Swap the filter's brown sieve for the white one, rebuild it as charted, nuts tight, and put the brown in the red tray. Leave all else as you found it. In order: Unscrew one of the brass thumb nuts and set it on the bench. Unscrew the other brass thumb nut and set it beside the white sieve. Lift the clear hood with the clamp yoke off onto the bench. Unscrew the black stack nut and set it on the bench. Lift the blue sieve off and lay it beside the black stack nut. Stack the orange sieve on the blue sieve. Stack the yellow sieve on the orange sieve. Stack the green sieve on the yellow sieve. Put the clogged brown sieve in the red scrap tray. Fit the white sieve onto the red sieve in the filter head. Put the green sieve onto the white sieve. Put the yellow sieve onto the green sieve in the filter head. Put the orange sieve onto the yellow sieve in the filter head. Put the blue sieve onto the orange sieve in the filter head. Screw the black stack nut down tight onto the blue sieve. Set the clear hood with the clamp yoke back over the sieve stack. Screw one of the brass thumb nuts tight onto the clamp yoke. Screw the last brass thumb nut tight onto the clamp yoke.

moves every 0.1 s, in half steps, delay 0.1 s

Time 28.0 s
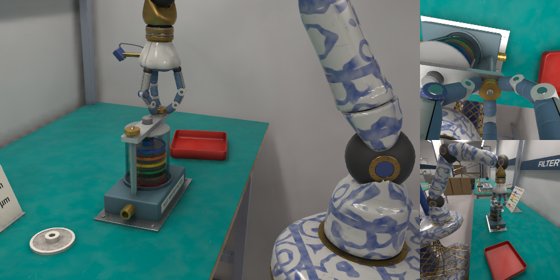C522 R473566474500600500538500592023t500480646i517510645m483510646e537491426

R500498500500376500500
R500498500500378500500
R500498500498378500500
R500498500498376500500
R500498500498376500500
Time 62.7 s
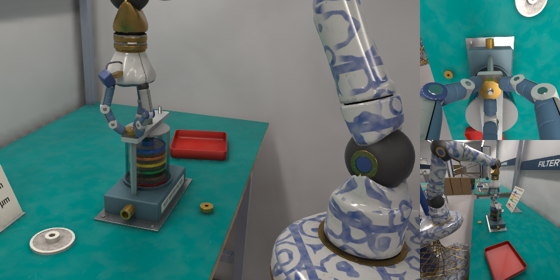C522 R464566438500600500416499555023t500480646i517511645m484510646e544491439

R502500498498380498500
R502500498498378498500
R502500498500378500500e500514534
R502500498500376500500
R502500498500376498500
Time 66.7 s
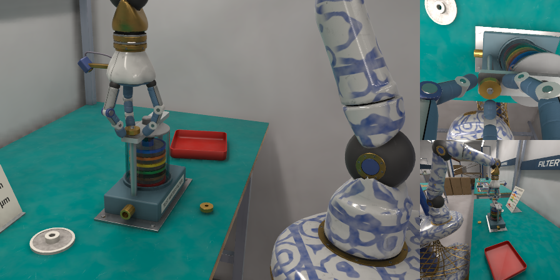C522 R464566438500600500572500570037t500474646i523513646m477513647e544489430

R500500500500558500500t500504500i496498500m505497499
Rt500504500i496498500
R500500500500504500500t500503499i496498498m505497498
Rt500508497i489494495m512493495
Rt500513494i483490491m517490491
R500500500500478500500t500513494i483490491m517490491
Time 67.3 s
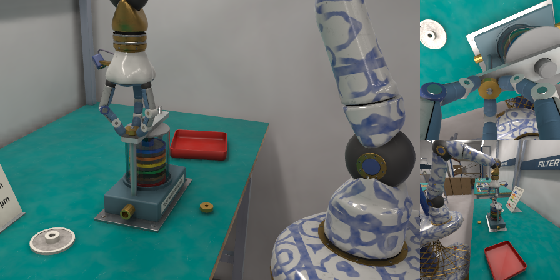C522 R464566438500600500591500541026t500478646i518510646m483510646e543489430

R500500500500446500500t500513494
R500498500500414500500t500513494i483490490m518490490
R500498500500392500500t500514494i483489490m519490489
R500498500498382500500
R500498498498378500500e503504520
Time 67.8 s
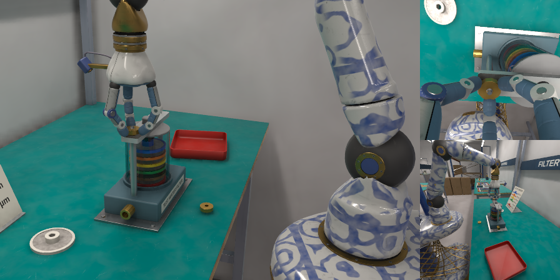C522 R464566438500600500545500589024t500479646i517510646m483509646e544489432

R500498498498378500500
R502498500498378500500
R502500498500378500500
R502498498500376500500e503506524
R502498498498378500500
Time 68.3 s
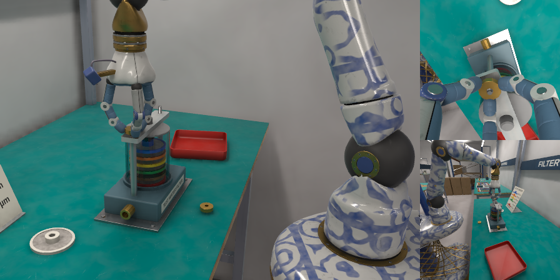C522 R464566438500600500449500586023t500480646i517511646m483509646e544490436

R502500500498378500500
R502498498500378500500
R502498500500378498500e498514532
R502500500500378498500i484487490m520490489
R502500500498376500500
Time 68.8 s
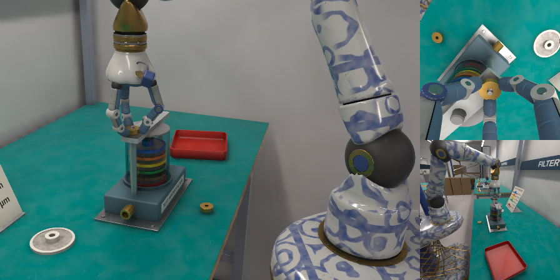C522 R464566438500600500402500480023t500480646i517511646m483510646e544493445

R502498498498378500500e498518538
R502498500500378498500
R502500500500378500500
R502500500500378500500e494528542
R502498500500378498500
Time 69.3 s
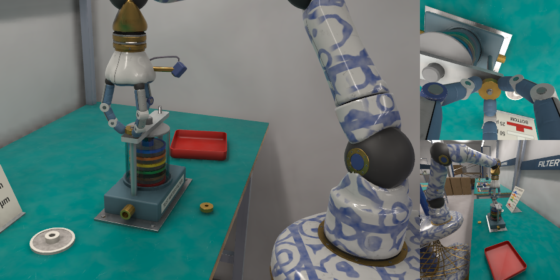C522 R464565438500600500465500406024t500480646i517510646m483510646e544497452

R500500500500378498500
R500500500500378500500e488534541
R500498500498378500500t500512494i485489491m518491490
R500498500498390500500t500506498i493495497m508496497
R500498500500412500500t500499500i500500501m500500501
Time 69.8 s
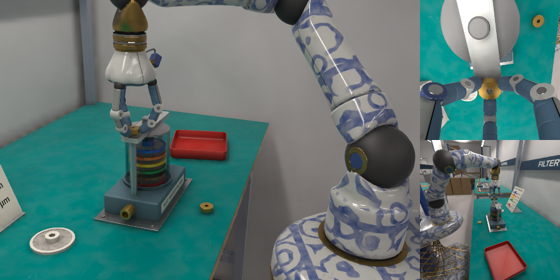C522 R464565438500600500576500435024t500480646i517510646m483510646e541507465

R500498500500464500500t500499500i501500500m499500500
R500500500500528500500t500498499i501500499m499501499
R500500500500580500500t500498500i502500499m499501499e507478480
R500498500502608500500t500497500i503502499m497501499
R500498500502620500500t500497500m497501500
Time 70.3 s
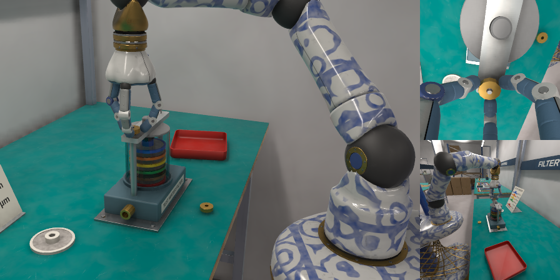C522 R464565438500600500569500427029t500477646i520511646m481511646e542505462

R500498498500622500500t500499500m498501500e510468462
R500498500500624500500t500499500m498501500
R500498502500622500500i501501501
R500498500500620500500t500499501m498501501e508476462
R500500500500622500500i501501501
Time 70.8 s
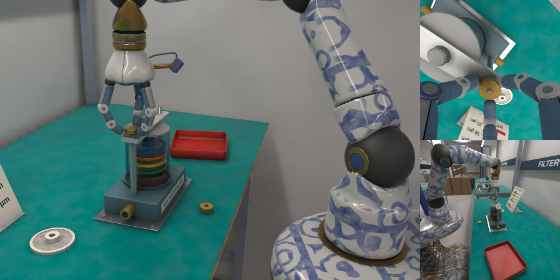C522 R464565438500600500465500406035t500474646i522513646m478513646e544497451

R500500500502624500500t500499500
R500498500502624500500e504482466
R502498500500620500500
R500500500500620500500
R500500500502622500500
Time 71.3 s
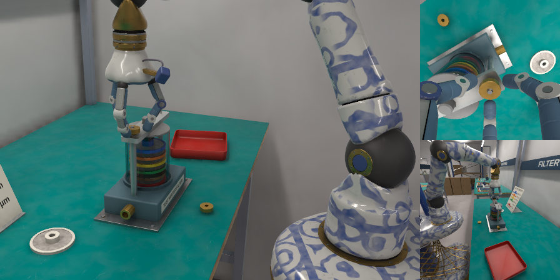C522 R464565438500600500402500480038t500473646i523514646m477513647e544493444

R500500500502622500500e501490476
R500500500500622502500
R500500500500624502500
R500498500502622500500
R500498500500622500500e499498484
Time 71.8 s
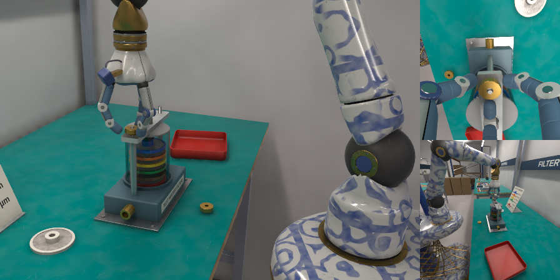C522 R464565438500600500449500586038t500473646i523514646m477513647e544490435

R500500500500622500500
R502500500500622500500
R500500500502622500500
R500500500502622500500i500499500m502499500
R500500500500610500500t500504500i496497500m505497500
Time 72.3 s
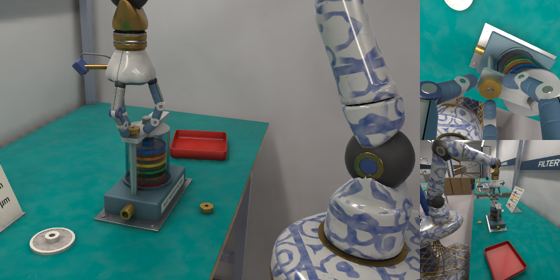C522 R464565438500600500545500589038t500473646i523514646m477513647e544489431

R500502500500592500500e498498496
R500502500500558500500t500504500m505497499
Rt500504500i496498500
R500500500502504500500t500502500i499499500m501499499
Rt500504498i494496497m507496497
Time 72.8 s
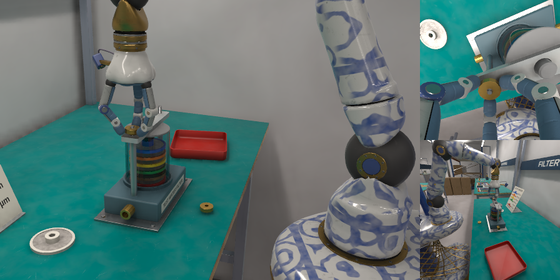C522 R464565438500600500591500541028t500477646i519511647m481511647e544489430

R500500500500500500500t500508496i489493494m513493494
Rt500511495i485492492m516491492
R500498500500478500500m515491492
R500498500500446500500i486492493
R500498500500414500500i486491493m515491492
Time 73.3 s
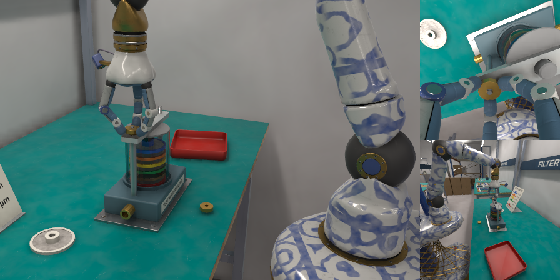C522 R464565438500600500589500546025t500479646i517511646m483510646e544489429

R500498500498392500500t500511495i486490492m517491491
R500498500498382500500t500513494i484488491m519491490
R500498500500378500500t500514494i483487490m520490489e503504520
R500498498500376500500
R500498498500376500500
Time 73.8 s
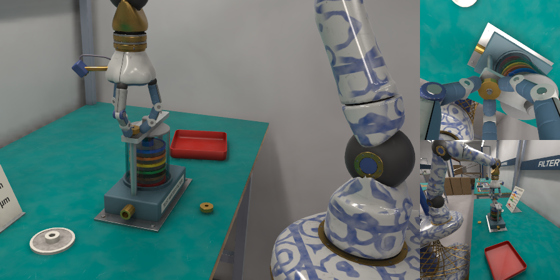C522 R464565438500600500514500599024t500479646i517511646m483509646e544489433

R500498498498378500500
R502498498498378500500e501508526
R502498498500376500500
R502498498500376500500
R502498498500378498500
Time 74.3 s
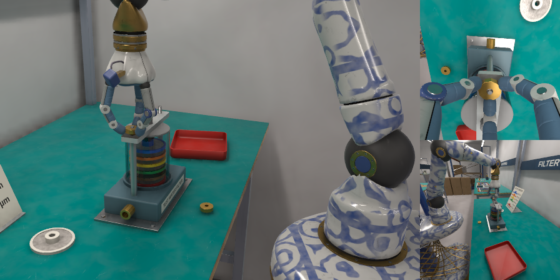C522 R464565438499600500411499545024t500480645i517511646m483510646e545491439

R502498500498378498500e498512534
R502498500498378498500
R502498500498376500500
R502498500500378500500e498518538
R502498500500378500500
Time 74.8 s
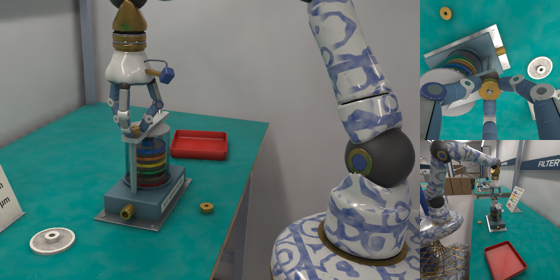C522 R464565438500600500421500439024t500480646i517511646m483509646e544495448

R502498500500378500500
R502498500500378500500e494528540
R502498500500378498500
R500498500500378498500i484487490m521491489
R500498500500378500500
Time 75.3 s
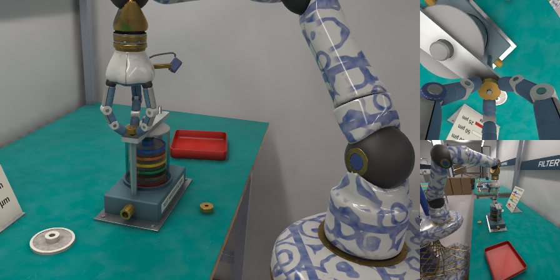C522 R464565438500600500520500402024t500479646i516510646m483509646e543502458

R500498500498378500500t500512494i485488491m519492490e488536541
R500498500500390500500t500506497i493495496m509496496
R500498500500410500500t500499500i500501500m500499500
R500498500500466500500i500501500m499500500
R500498500500530500500t500498500i501501500m498500500
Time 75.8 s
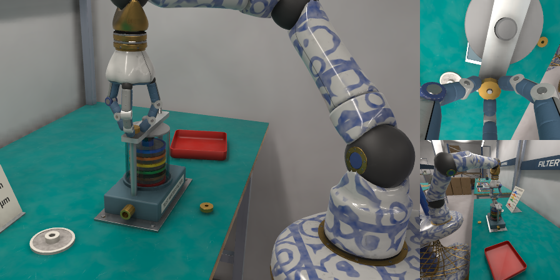C522 R464565438500600500589500455026t500478646i518511646m482510646e541508465

R500498500500580500500t500498500i501500500m498501500e507480480
R500498500500608500500t500497500i502501500m497501500
R500498500500618500500m498501500
R500498498500622500500i503501500m497502500
R500498500500622500500t500499500i503501500m498502500e508470462
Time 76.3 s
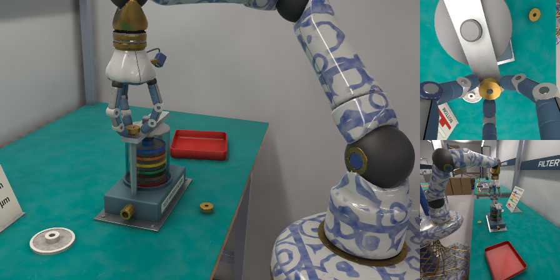C522 R464565438500600500541500409032t500475646i520512646m479511647e542502459

R500498502500622500500
R500500500500620500500
R500500500502622500500t500499501e504478462
R502498500502622500500
R500498500500624500500
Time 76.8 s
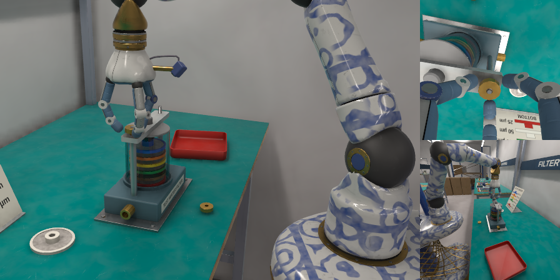C522 R464565438500600500436500423037t500474646i523513646m477513647e544495449

R500498500500622500500
R500500500500620500500e501490474
R500500500500620500500
R500500500502622500500
R500498500502622500500
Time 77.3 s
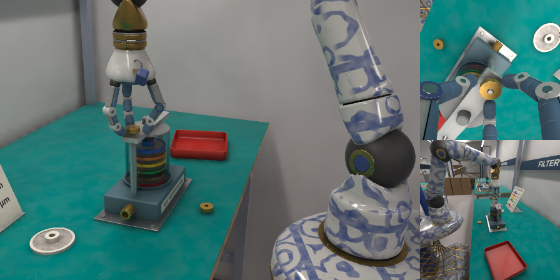C522 R464565438500600500407500536037t500473647i523513646m477513647e544491439

R502500500500622500500e501492480
R500500500500622500500
R500500500502622500500
R500500500502622500500
R502500500502622500500e501498486
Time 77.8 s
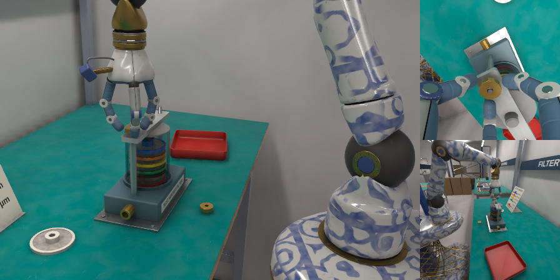C522 R464565438500600500480500598037t500473647i523513646m477513647e544490434

R500500500500622500500
R500500500502622500500t500502500i499499500m501500500
R500500500502610500500t500506500i496498500m505498500
R500500500502590500500
R500500502500556500500t500506500i496498500m505497500
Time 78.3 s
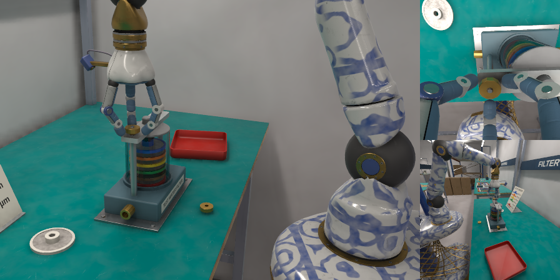C522 R464565438500600500578500563034t500475647i522513646m478513647e543489430

R500500500500524500500t500502499i499499499m501499499
Rt500507497i493496497m507496497
Rt500513494i486492493m514492492
R500500502500498500500t500517492i481489489m519489489
R500500502500476500500i482489490
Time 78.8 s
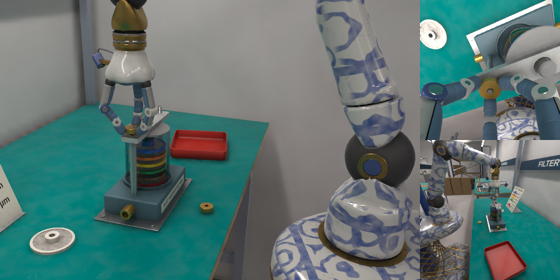C522 R464565438500600500591500541024t500480646i518511645m483510645e543489429

R500498500500446500500
R502498500500416500500e505500514
R500498500500392500500
R500498502498382500500
R500498500498380500500
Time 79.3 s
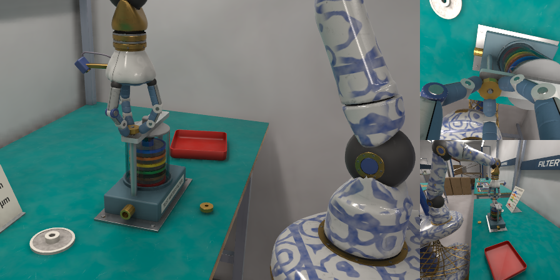C522 R464565438500600500535500594024t500480646i517511645m483509645e544489432

R500498500498376500500e503504520
R500498500500378500500
R500498500498378500500
R500498500498378500500e503506524
R500498500498378500500
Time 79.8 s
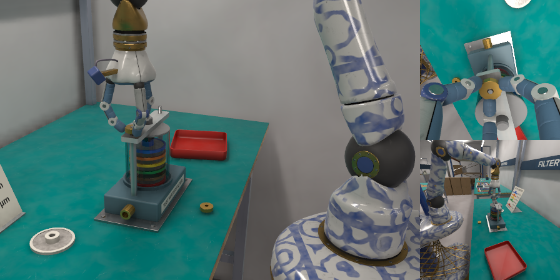C522 R464565438500600500431500572024t500480646i517511645m483509645e544490437

R500498500500378500500i484487490m518492490
R500498498500378500500e501510528
R500498498500378500500
R500498500498378500500
R500500498498376498500
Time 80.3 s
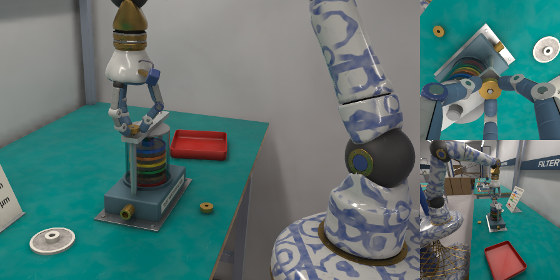C522 R464565438500600500402500480024t500480646i518510645m484511645e545492443

R500498498500378498500e496520538
R502498498500378500500i483489490m517489491
R502500500498378500500
R502500498500378500500
R502498498500376500500e492530542
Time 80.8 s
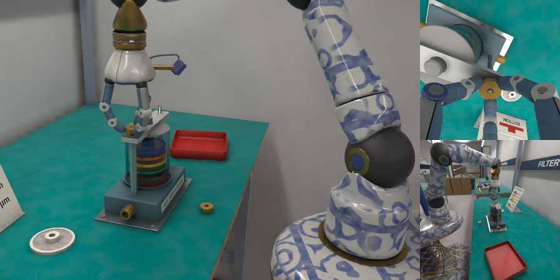C522 R463565438500600500486500401024t500480646i518510645m483510645e544498454

R502498500500376500500
R500500500498378498500
R502498500500378498500t500514494i485490492m516491492
R500498500500390500500t500506498i493496497m507496497e486534535
R500500500500410500500t500499500i501500500m499500500
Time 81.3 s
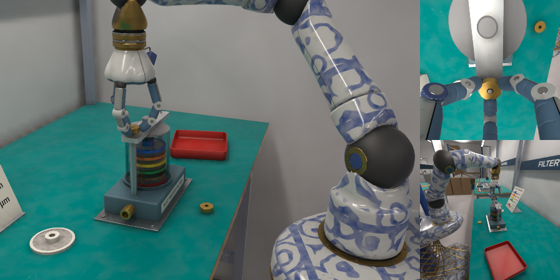C522 R464565438500600500581500442024t500480646i518510646m483510646e541507464

R500500500500464500500i501500500
R500498500500528500500t500498500i501500500m499501500
R502498500500580500500t500498500i502500500m499501500
R500498500500608500500t500497500i503502500m497502500
R500498500500620500500i502501500e510468464
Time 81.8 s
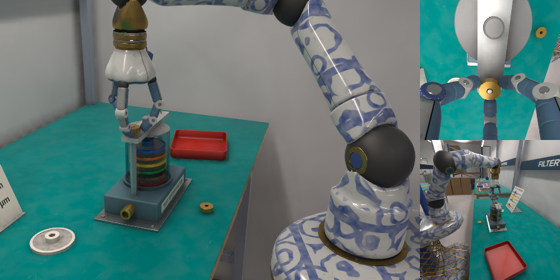C522 R464565438500600500569500427030t500477647i520511646m481511646e541506463

R500498500500622500500t500498500
R500498500502622500500t500498500i501501500m498501500
R500498500502622500500e506474462
R500500500500624500500i501501501
R500500502500622500500t500499500i501501501
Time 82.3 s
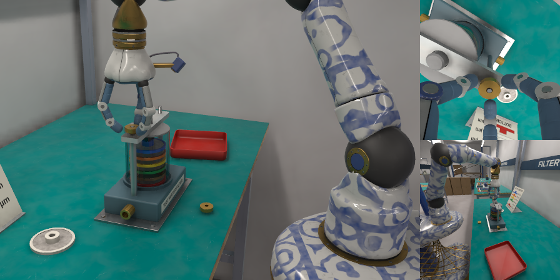C522 R464564438500600500464500407036t500474647i522513646m478513646e544498453

R500498500500622500500
R500498500500620500500m499500500e504484466
R502500500502622500500
R500500500502622500500
R500500500502622500500e501490474
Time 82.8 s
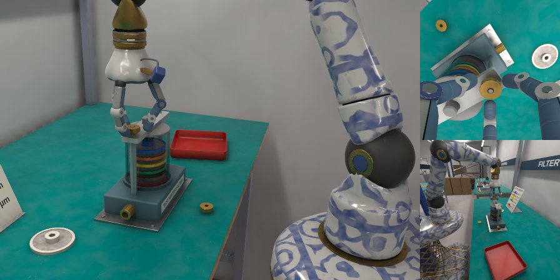C522 R464564438500600500400500491038t500473647i523514647m477513646e544493443

R500500502500624500500
R500500500500622500500
R500498498502622500500
R500498500502622502500e501492482
R500500500502622502500
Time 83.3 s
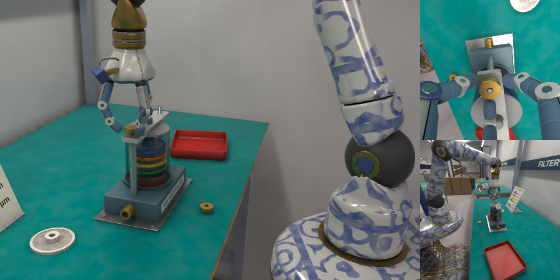C522 R464564438500600500449500586038t500473647i523514647m477513646e544490436

R502500500500622500500
R500500500500622500500
R500500500500622500500
R500500500502620500500t500501500i499499500
R500500500502610500500t500505500i495497500m504498500e500498492
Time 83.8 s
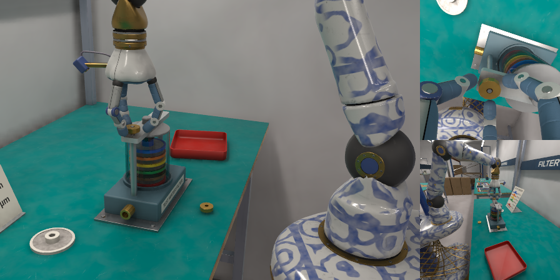C522 R464565438500600500555500583038t500473647i523514647m477513646e544489431

R500502500502590500500
R500502502500558500500t500505500i495497500
Rt500504500m504498500
Rt500502499i498498499m501499500
Rt500507497i491494495m508496496
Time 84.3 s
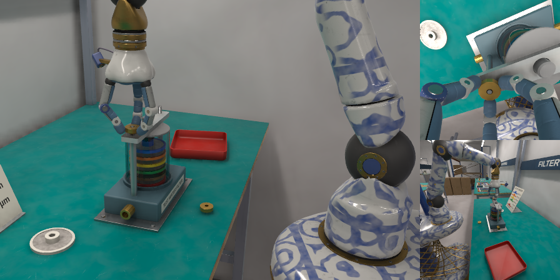C522 R464565438500600500591500541027t500478647i518510647m481511647e543489429

Rt500511495i486492492m513493493
R502498500500478500500t500511495i486492492m513493493
R502498500500446500500m512493494
R500498500500416500500
R500498500500392500500t500512494i485491492m514493493
R502498500500382500500t500513494i483489491m516492492
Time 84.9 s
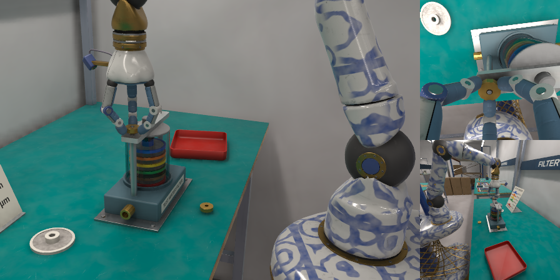C522 R463565438500600500564500577024t500480646i516510646m482510645e543489431

R502498500498380500500t500515493i482488490m518491491e505504520
R502498500498378500500
R502498500498378500500i481489489
R502498500500378500500
R502498500500376500500e501508526
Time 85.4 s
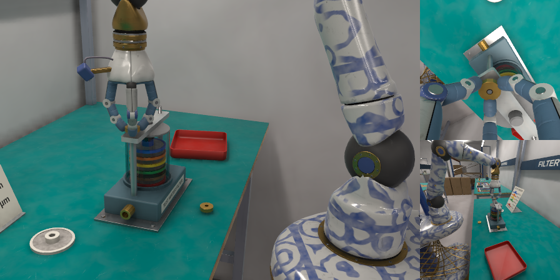C522 R463565438500600500459500591023t500480646i517510646m483510645e544490435

R502498500500378500500
R502498500498378498500
R500498500500378498500
R500498500500378500500e498512530
R502498500498378500500
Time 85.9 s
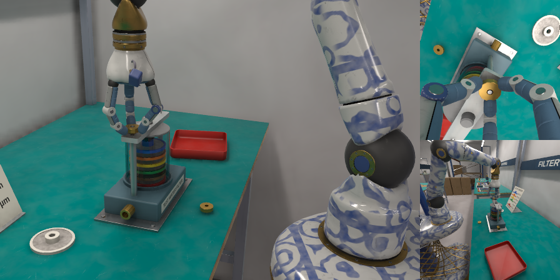C522 R464565438500600500401500513023t500480646i516510646m483510646e544492440

R500498502498378500500
R500498500500380500500e496516536
R500498500500378500500
R500498500500378498500
R500498500500378500500t500514493i482487489m518490490
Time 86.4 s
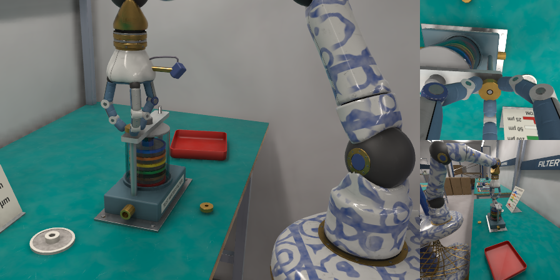C522 R464565438500600500445500417023t500481646i516510646m483510646e544496450

R500498500500378500500e492530542
R500500500500378500500
R498500500500378498500
R500500498500378498500
R500500498498378500500e486538539
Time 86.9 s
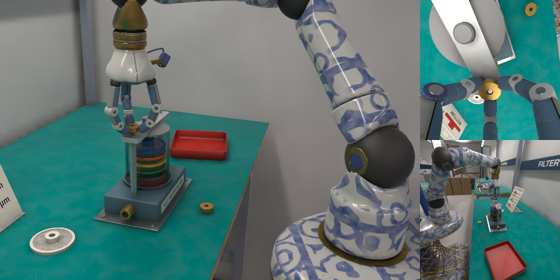C522 R464565438500600500550500413023t500480646i517509646m483510645e542503460

R500500500498380500500
R500500500500392500500
R500500498500410500500i481490489m516490490
R500496500500442500500
R500492500500476500500
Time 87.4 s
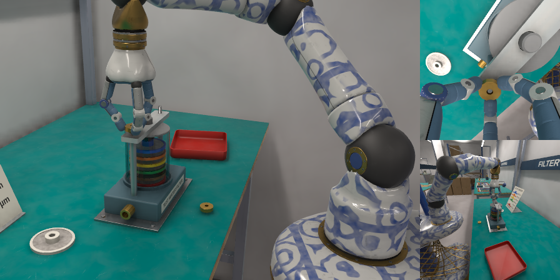C522 R464565438500600500600500497023t500480646i517509646m483510645e539512468

R500486498
R500482498500500500500
R500480500e496500498
R500478500
R500484500
